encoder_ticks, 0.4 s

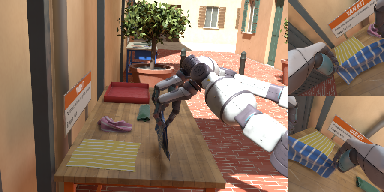R joints 135 44 -80 100 63 -80 56, 864 -155 1044, 11 0 -99, 99 1 11, 0, tips 22 51 152, 30 69 154, 6 66 153. L joints 129 35 -71 98 57 -88 58, 863 78 1044, 10 1 -99, -99 0 -10, 0, tips 22 -52 152, 30 -70 155, 6 -66 153. Torso joints 269. Base. Camera 963 1219 1459, -1 -97 -26, -100 -1 4
3585,2545,1139,3181,2765,1139,2681,0,22,51,152,30,69,154,6,66,153,3515,2443,1236,3162,2694,1042,2707,0,22,-52,152,30,-70,155,6,-66,153,269,0,0,2048

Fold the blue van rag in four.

3584,2546,1140,3182,2765,1138,2681,0,23,64,147,30,58,150,6,64,152,3516,2443,1237,3163,2694,1041,2707,0,23,-64,147,30,-58,151,6,-64,152,268,0,0,2048
